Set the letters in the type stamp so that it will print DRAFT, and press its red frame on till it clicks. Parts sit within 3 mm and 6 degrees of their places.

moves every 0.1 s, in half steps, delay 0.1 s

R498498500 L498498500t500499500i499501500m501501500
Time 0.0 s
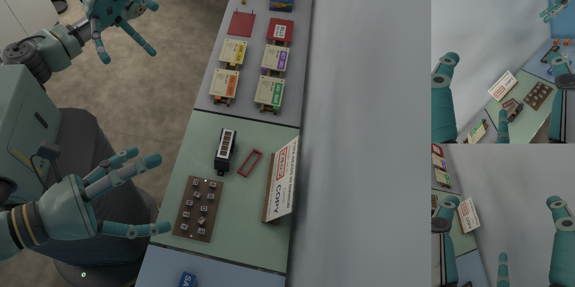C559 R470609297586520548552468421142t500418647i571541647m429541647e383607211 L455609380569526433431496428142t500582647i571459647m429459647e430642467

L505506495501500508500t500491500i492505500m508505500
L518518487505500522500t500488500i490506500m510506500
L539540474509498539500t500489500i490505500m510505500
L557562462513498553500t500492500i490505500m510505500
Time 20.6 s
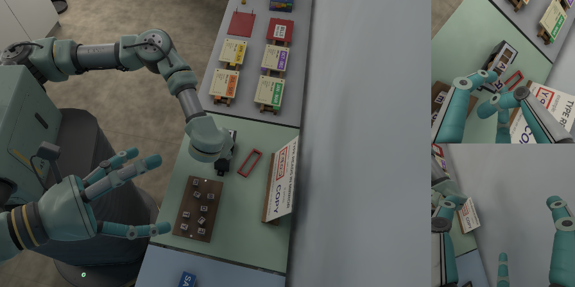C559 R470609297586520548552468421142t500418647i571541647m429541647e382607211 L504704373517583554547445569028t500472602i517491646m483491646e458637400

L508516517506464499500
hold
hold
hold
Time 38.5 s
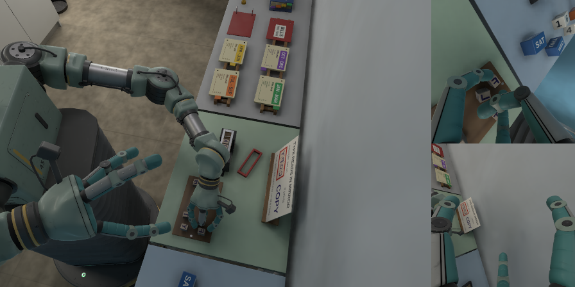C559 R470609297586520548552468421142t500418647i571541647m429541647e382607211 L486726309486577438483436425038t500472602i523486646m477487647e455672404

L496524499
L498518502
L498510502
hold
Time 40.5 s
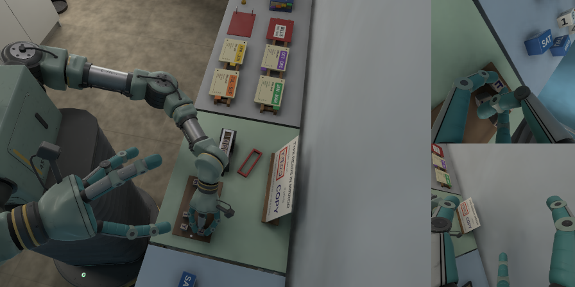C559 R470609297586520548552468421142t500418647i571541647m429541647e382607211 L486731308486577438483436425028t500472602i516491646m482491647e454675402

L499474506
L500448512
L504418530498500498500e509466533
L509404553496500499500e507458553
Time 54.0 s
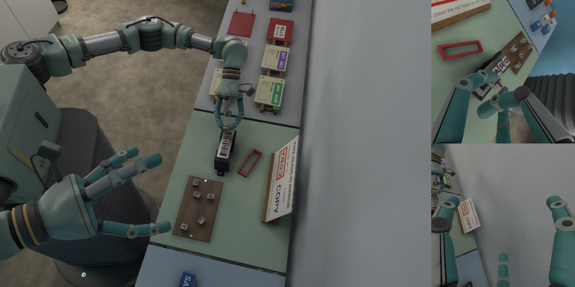C559 R470609297586520548552468421142t500418647i571541647m429541647e382607211 L506705390490564424473425440028t500472602i517491647m483491647e443662450

hold
hold
hold
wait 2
L496498499
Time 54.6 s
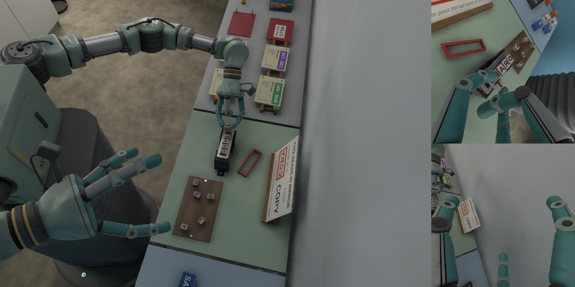C559 R470609297586520548552468421142t500418647i571541647m429541647e382607211 L507706391490564424472425440028t500472602i517491647m483491647e443662449

hold
hold
hold
L500498500498500500500
L502502500496500503500
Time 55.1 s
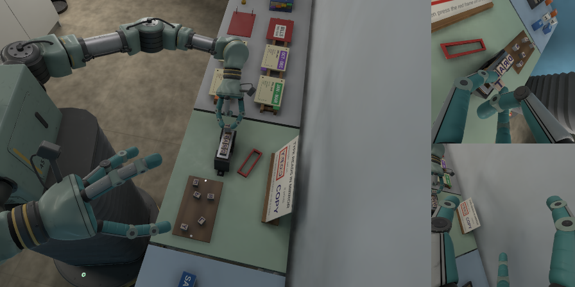C559 R470609297586520548552468421142t500418647i571541647m429541647e382607211 L507706391490564424472425440028t500472602i517491647m483491647e443662449

L502510500
L500520500
L498522498
L498520500
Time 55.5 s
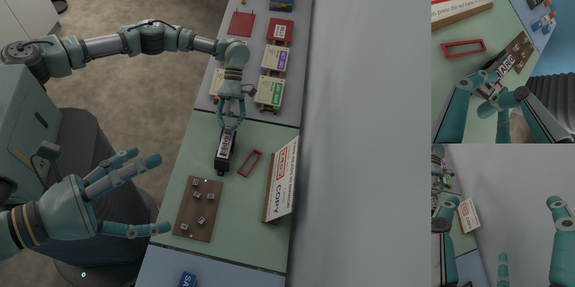C559 R470609297586520548552468421142t500418647i571541647m429541647e382607211 L508708391490563423473424441028t500472602i517491647m483491647e444663447

L498514500
L498510500
L496506503
L495502505
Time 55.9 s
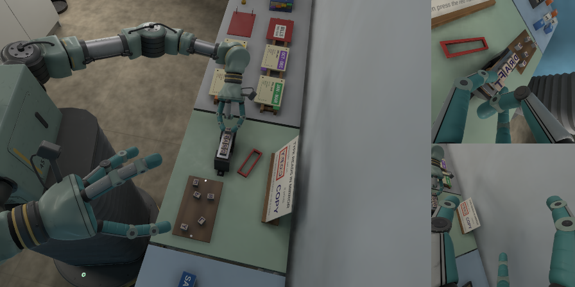C559 R470609297586520548552468421142t500418647i571541647m429541647e382607211 L508711391490563423473424441028t500472602i517491647m483491647e444665446

L493502507
hold
L494502503504500501500
L498502498511500505500
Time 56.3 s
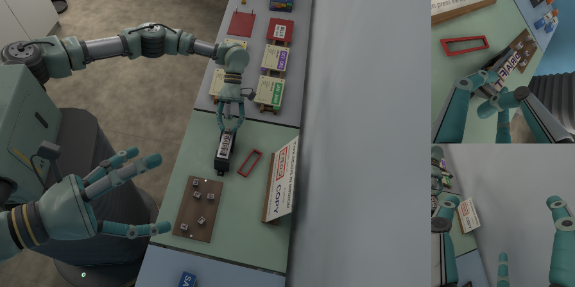C559 R470609297586520548552468421142t500418647i571541647m429541647e382607210 L507712391490563423473424441028t500472602i517491647m483491647e444665447

L499504492517500508500
L501504490521500509500
L501502492517500508500
hold
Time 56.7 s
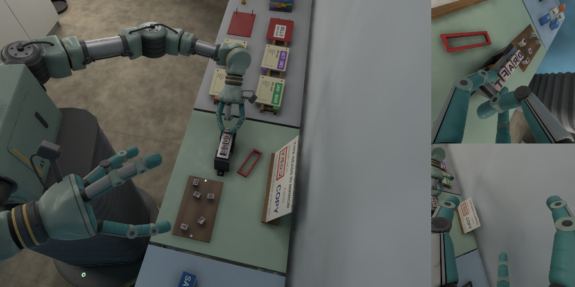C559 R470609297586520548552468421142t500418647i571541647m429541647e382607210 L507713391487568428476428435028t500472602i517491647m483491647e446663444

hold
hold
Li509495500m491495500
Li517490502m483490502
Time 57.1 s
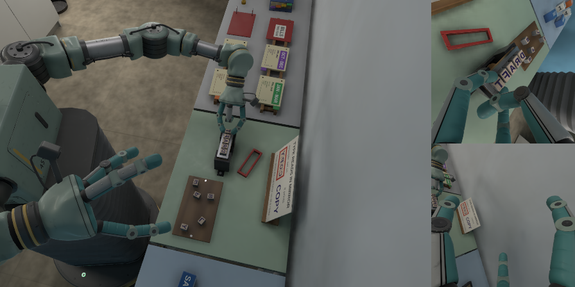C559 R470609297586520548552468421142t500418647i571541647m429541647e382607211 L508714390486571431478430432028t500472602i517491647m483491647e447662443

Li524486505m476486505
Li524486503m476486503
Li525485500m475485500
Li524486497m476485497
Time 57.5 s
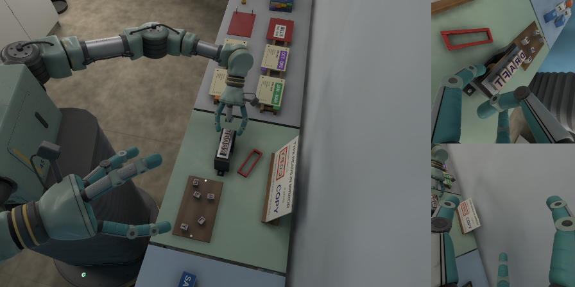C559 R470609297586520548552468421142t500418647i571541647m429541647e382607211 L508714390486571431478430432063t500472602i540478651m461478651e447662443

L496496501i519489497m481488497
Li514492497m486491497
Li509495498m491495498
Li505497499
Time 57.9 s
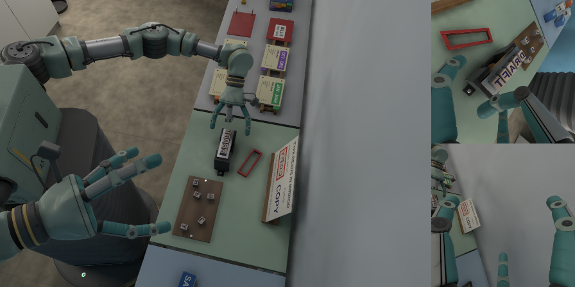C559 R470609297586520548552468421142t500418647i571541647m429541647e382607210 L508714390486571431478430432102t500472602i564463648m436463648e447662443

Lt500500498
hold
Lt500501498
hold
L496484501
L498462498
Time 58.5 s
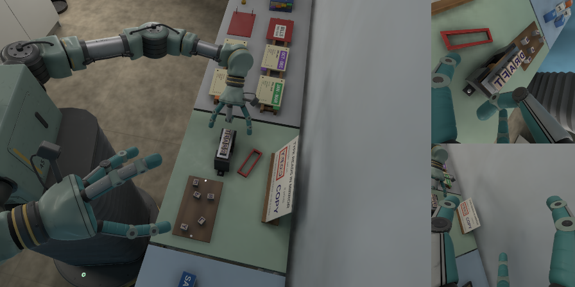C559 R470609297586520548552468421142t500418647i571541647m429541647e382607210 L508713390486571431478430432109t500472600i570460647m431460647e447662443

L503432494502492500500
L510406483504476499500t500499501
L524400470510456501500
L538408454512436502500t500499502
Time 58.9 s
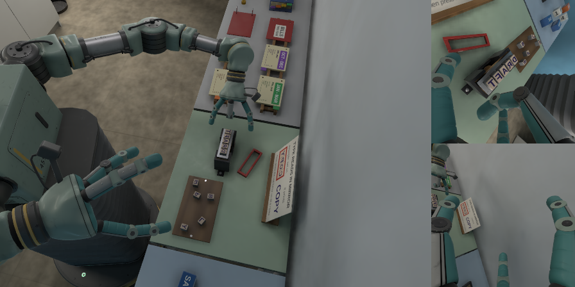C559 R471609297586520548552468421142t500418647i571541647m429541647e382607210 L509705389489572431481431431109t500472600i570460647m431460647e446658445

L552436440515422504500
L561466431515416506500
L565504428515414508500
L567534432514414510500t500501498
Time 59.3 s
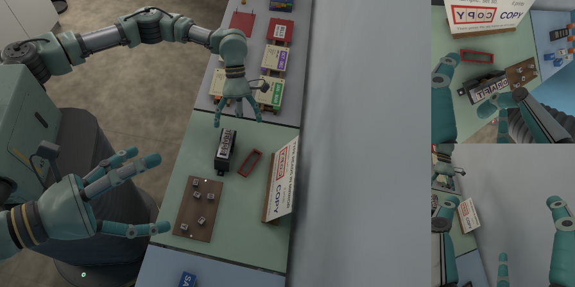C559 R470609297586520548552468421142t500418647i571541647m429541647e382607210 L518693381514578439512437423109t500472602i570460647m431460647e446651447

L564566439512414511500
L559594447510416511500t500501498
L547612459508426511500
L535616473507442509500
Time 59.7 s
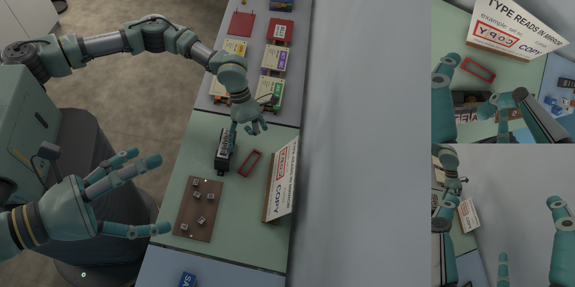C559 R471609297586520548552468421142t500418647i571541647m429541647e382607211 L530702370535583457551445434109t500472600i570460647m431460647e451652436

L522604485505460507500
L509582495
L502554500t500499501
L498526502
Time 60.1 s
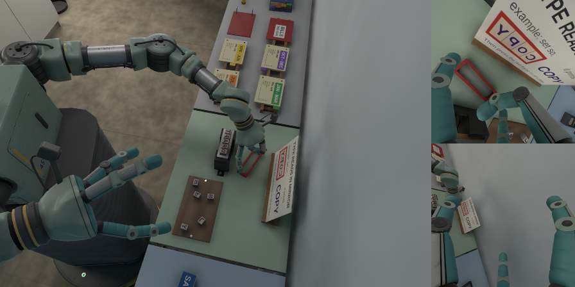C559 R471609297586520548552468421142t500418647i571541647m429541647e382607211 L535721366540587471570450449109t500473600i569460647m431460647e454660425

Lt500499502
hold
hold
L495510505500498500500
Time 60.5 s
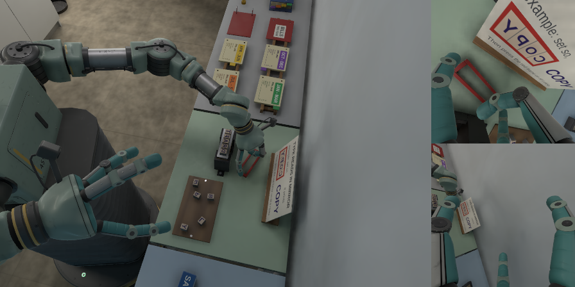C559 R470609297586520548552468421142t500418647i571541647m429541647e382607211 L535725366541587471571450450110t500471602i570460647m431460647e454662424

L493522507500494500500t500501498
L493532507
L495532505t500501498
L496526503
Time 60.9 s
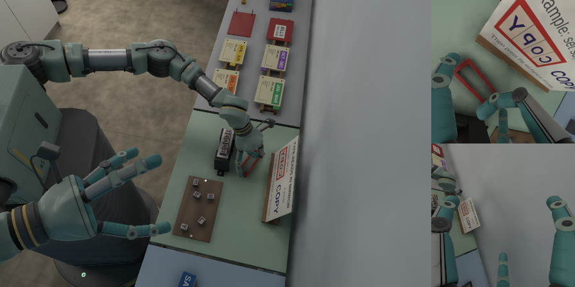C559 R470609297586520548552468421142t500418647i571541647m429541647e382607211 L535728367541587472572450451109t500472601i570460647m431460647e454664424

L496520503
hold
Lt500500501
hold
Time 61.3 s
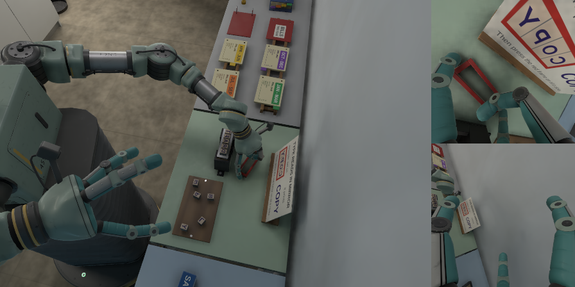C559 R470609297586520548552468421142t500418647i571541647m429541647e382607211 L535732367541587472572450452109t500472600i570460647m431460647e453667424

Lt500499501m500499499
Lt500499502
hold
Li500499499
L498496500
Lt500501498m500500501
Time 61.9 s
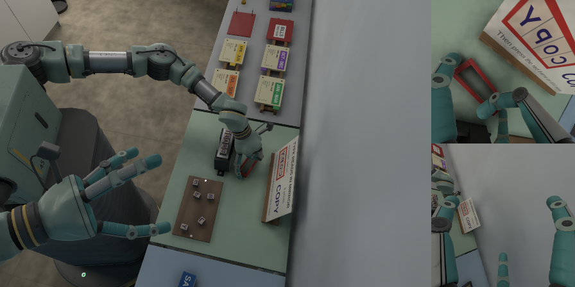C559 R470609297586520548552468421142t500418647i571541647m429541647e382607211 L535732367541587472572450452110t500472602i569460647m431460646e453667424

hold
Lt500501498i500500501
L496496503
Lm500501500
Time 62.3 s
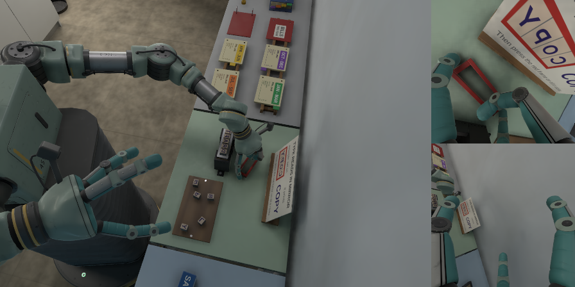C559 R470609297586520548552468421142t500418647i571541647m429541647e382607211 L535732367541587472572450452110t500472600i570459646m430460647e453667423

hold
hold
Lt500499501
L498496502
Lt500499502
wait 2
Li496503500m505502500
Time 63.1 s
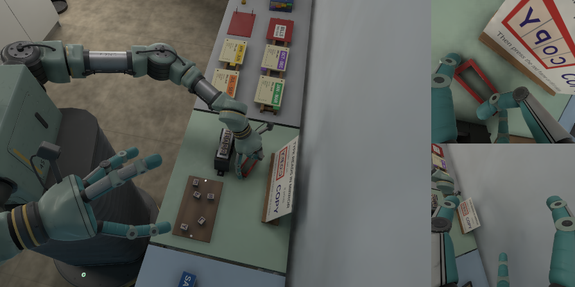C559 R470609297586520548552468421142t500418647i571541647m429541647e382607211 L535732367541587472572450452110t500471602i569459647m431460647e453667424

Lt500501498
Li496502500
Lt500501498i499501499
L496496503i498501499m501500499
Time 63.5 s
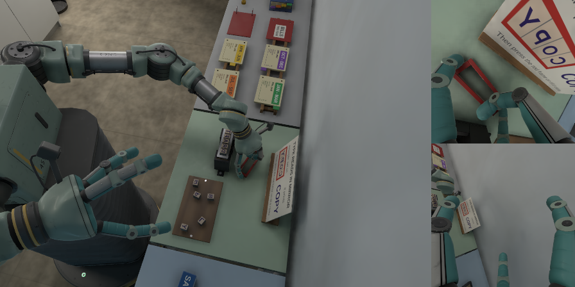C559 R470609297586520548552468421142t500418647i571541647m429541647e382607211 L535732367541587472572450452103t500472600i566462647m435462647e453667424

Li498501499m502501499
Li497501499
Lt500500501i497500500m502501500
Li497500501m503501501
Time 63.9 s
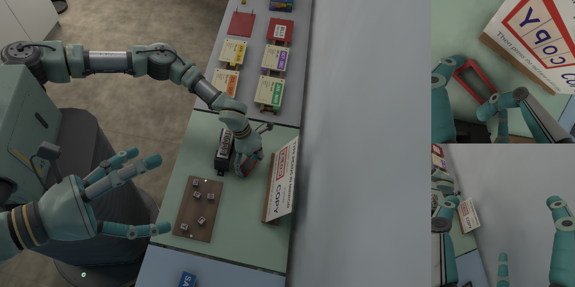C559 R470609297586520548552468421142t500418647i571541647m429541647e382607211 L535732367541587472572450452102t500472600i565463646m435463646e453667424

Li498499503m503500502
Lt500499502i497500504m504500503
hold
hold
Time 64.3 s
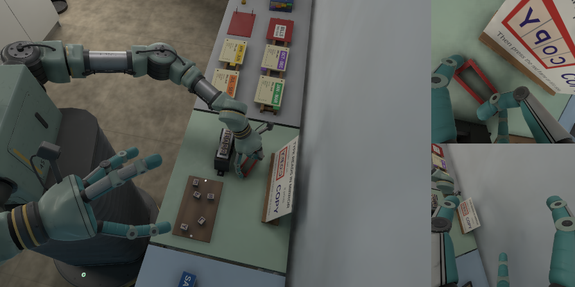C559 R470609297586520548552468421142t500418647i571541647m429541647e382607211 L535732367541587472572450452103t500472601i565462647m435462647e453667424

hold
L496472503
L492444503
L485408508498494500500
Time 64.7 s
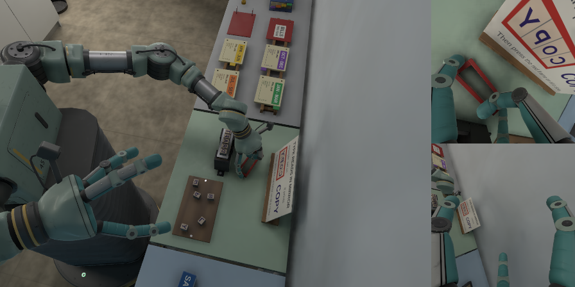C559 R470609297586520548552468421142t500418647i571541647m429541647e382607211 L535731367541587472572450451103t500471602i565462648m436462648e453666424

L470390516498486500500
L447380527500474500500
L427384538500466500500
L410404547500458500500
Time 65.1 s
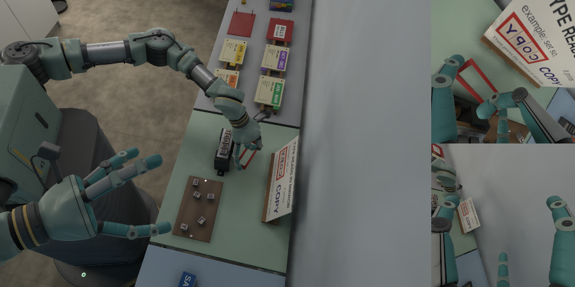C559 R470609297586520548552468421142t500418647i571541647m429541647e382607211 L531715369543586474575450457103t500471602i565462648m436462648e453656431

L406434549500456500500
L423476539500464500500
L447506527500474502500
L474518514
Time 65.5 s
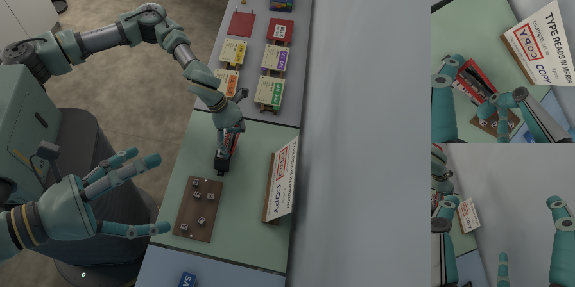C559 R470609297586520548552468421142t500418647i571541647m429541647e382607210 L517702377549586486583449476103t500471602i565462648m436462648e448646444

hold
hold
hold
hold
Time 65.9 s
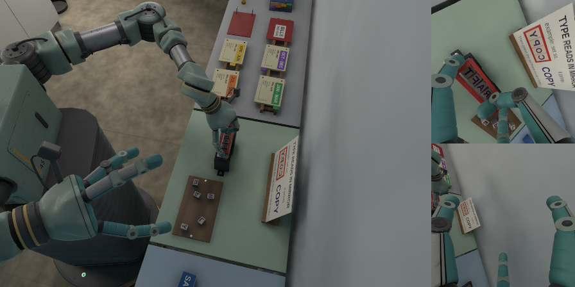C559 R471609297586520548552468421142t500418647i571541647m429541647e382607211 L514705379549587488584450481103t500472602i565462648m436462648e447647445

hold
L498500500
L498506500500498500500
L496510501
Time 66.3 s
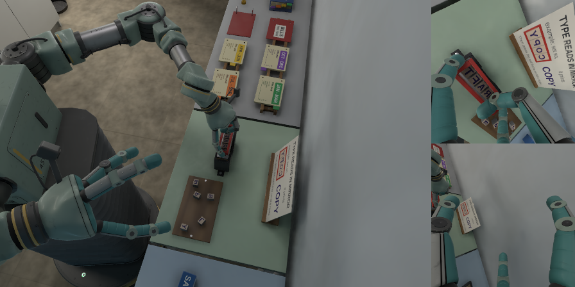C559 R470609297586520548552468421142t500418647i571541647m429541647e382607211 L514705379549587488584450480103t500471602i565462648m436462648e447647445

L496512501
L496512503
L498512502
L498512502
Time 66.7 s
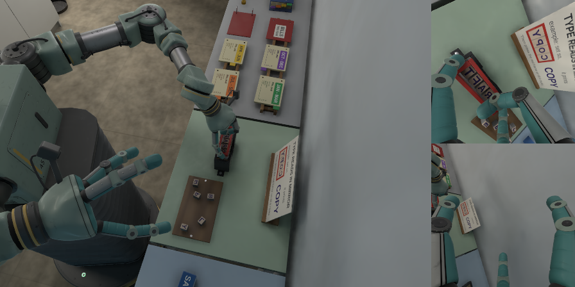C559 R470609297586520548552468421142t500418647i571541647m429541647e382607211 L513707379548587489585450481103t500471602i565462648m436462648e447648445

L498512502
L498512500
L498510500
L496506501
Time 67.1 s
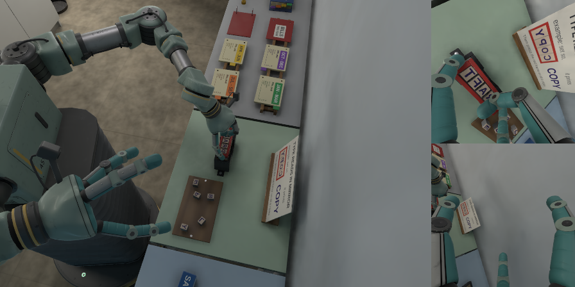C559 R470609297586520548552468421142t500418647i571541647m429541647e382607211 L513710379548587489585450481103t500472602i565462648m436462648e447650444

Lt500501497i500501497m500500498
Li505498495
L498498502i507496494m499501497
Li503497495
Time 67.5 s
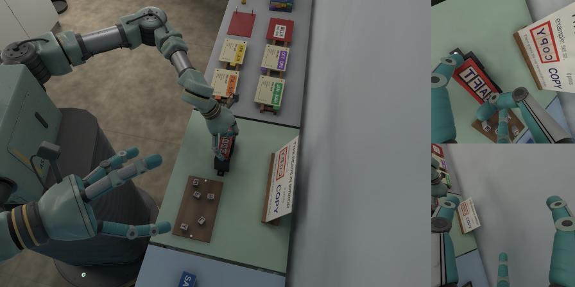C559 R470609297586520548552468421142t500418647i571541647m429541647e382607211 L513711379549587489585450481103t500472600i567462645m435463646e447650444

Lt500500501i498501501m499500500
Li499500503m497498501
Li498501504m498498502
Lt500500501i499500502m499498501
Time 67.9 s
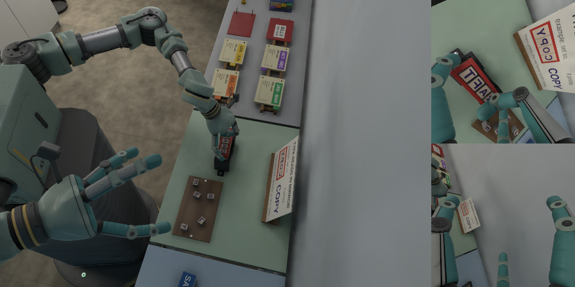C559 R470609297586520548552468421142t500418647i571541647m429541647e382607211 L513711379549587489585450481107t500472600i569460645m433462646e447650444

Lt500499502
Li500500501
hold
hold
Lt500501498
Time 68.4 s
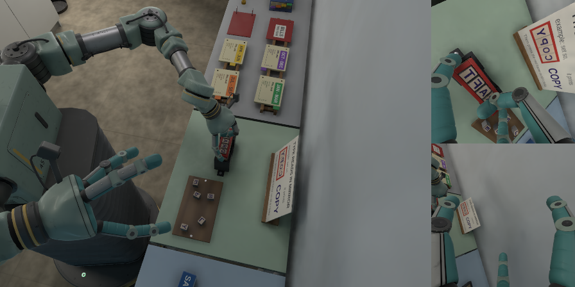C559 R470609297586520548552468421142t500418647i571541647m429541647e382607211 L513711379549587489585450481108t500471602i568460647m432461646e447650444

hold
Lt500501498
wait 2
L496488503
L496480503
L492476503t500500501
L488480504500502500500
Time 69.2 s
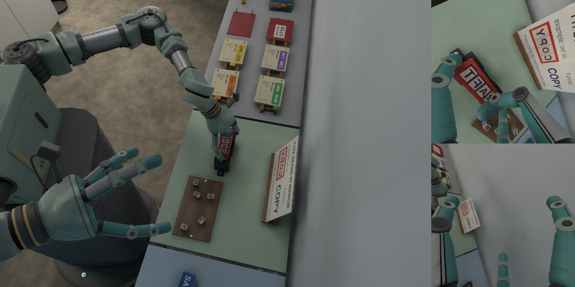C559 R470609297586520548552468421142t500418647i571541647m429541647e382607211 L513709379549587489585450481107t500472600i568461647m432461646e447650445

Lt500499502
hold
hold
hold
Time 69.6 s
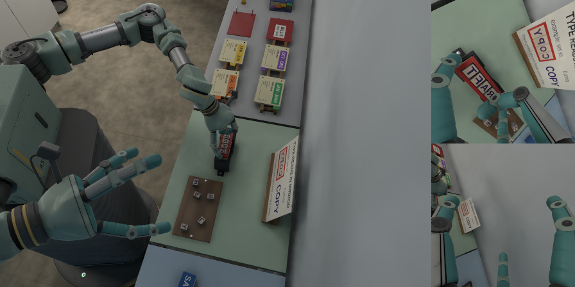C559 R470609297586520548552468421142t500418647i571541647m429541647e382607211 L512707379548587489585450480107t500472602i568461647m432461646e447648445

Lt500501498
hold
Li494504500m508505501
Lt500500499
Li494504500m508505500
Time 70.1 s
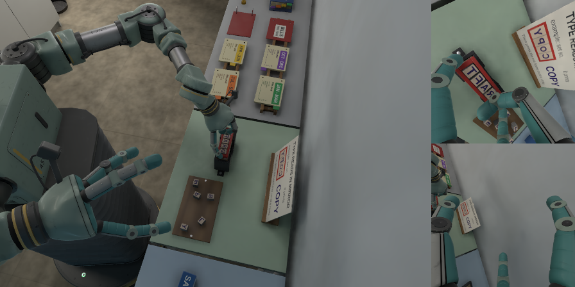C559 R470609297586520548552468421142t500418647i571541647m429541647e382607211 L512707379548587489585450480101t500472600i564463647m436463647e447648445

Li494504499m505503499
Lt500500501
Lm501501500
Li499500500
Lt500500501
Lt500499502
hold
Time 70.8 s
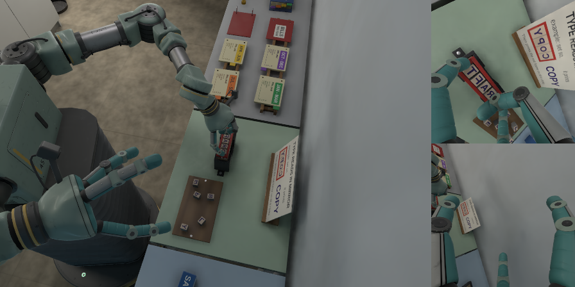C559 R470609297586520548552468421142t500418647i571541647m429541647e382607211 L512707379548587489585450480090t500472601i557467646m443467647e447648445

Lt500500501
Lt500501498
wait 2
L498504502t500500499
L498510502
L498514502
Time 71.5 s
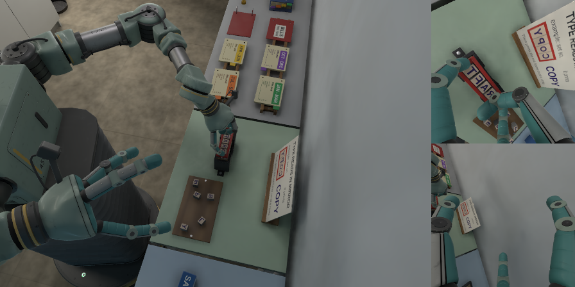C559 R470609297586520548552468421142t500418647i571541647m429541647e382607211 L512707379548587489585450480090t500472600i557467646m443467647e447648445

L498512502t500500501
L496512503
L496516503m501500500
L498520502t500500501m501499500
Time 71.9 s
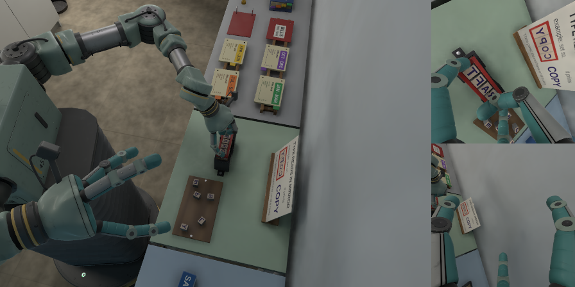C559 R470609297586520548552468421142t500418647i571541647m429541647e382607211 L512709379548587489584450480089t500472601i557468646m443468647e447649445

L500524502t500500502i499497501m501497500
L500528502i498495501m501495500
L500530502i497494502m501493501
Lt500500498i497492502m501492501
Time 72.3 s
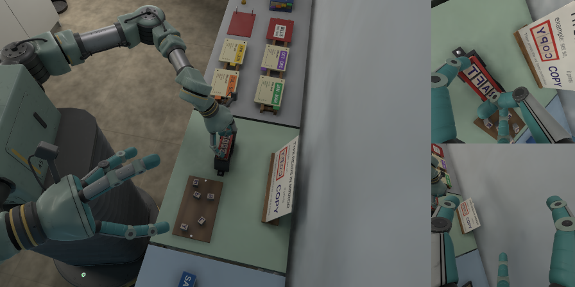C559 R470608297586520548552468421142t500418647i571541647m429541647e383607211 L512709379548587489585450480089t500472603i558469646m443469646e447650445

hold
hold
hold
hold
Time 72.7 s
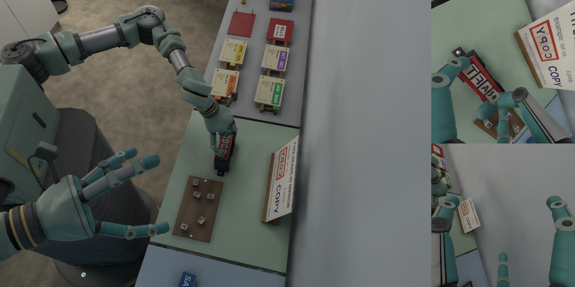C559 R470609297586520548552468421142t500418647i571541647m429541647e383607211 L512709379548587489585451480089t500472601i558468648m444468647e447650445

hold
L499514506i499500500m499500500
L497494506i500500501m500500501
L495464507t500502500i502499500m499499500
L491430505t500503501i504497500m498497500
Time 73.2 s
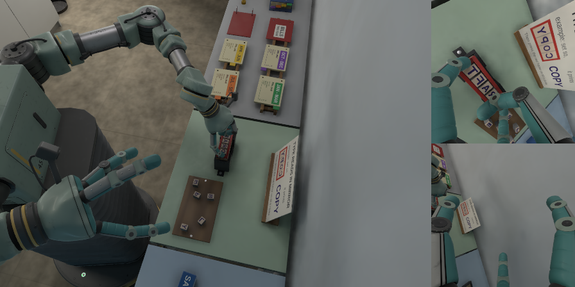C559 R470609297586520548552468421142t500418647i571541647m429541647e383607211 L512709379547588489585452480089t500472600i557469648m443469647e447649445

L480398505t500514517i508495500m493495500
L471384506t500535533i511493499m486492499
L465388509t500559539i509494499
L465398509t500562527
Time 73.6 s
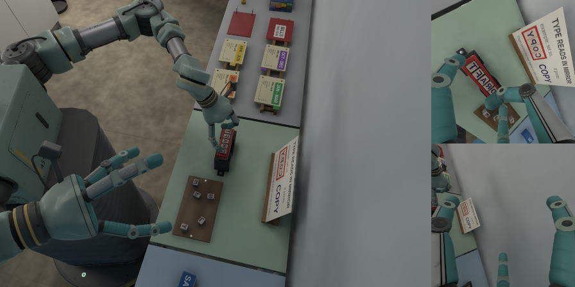C559 R471609297586520548552468421142t500418647i571541647m429541647e382607210 L510696380548587489585450480092t500488619i566463648m436463647e446641447

L467418509t500555513m498499500
L471434508t500538503
L479460507t500522500
L488478504t500510499
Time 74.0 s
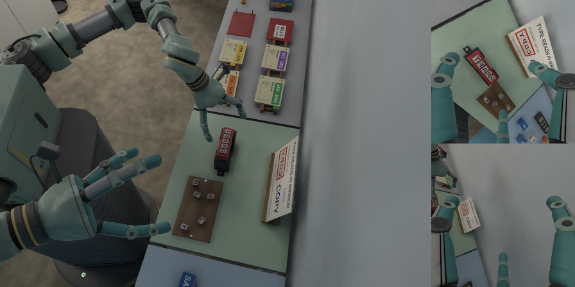C559 R470609297586520548552468421142t500418647i571541647m429541647e382607211 L505681381549587489584450480132t500559647i571460647m429459646e443632450

Lt500504499
hold
Lt500501500
Lt500501500
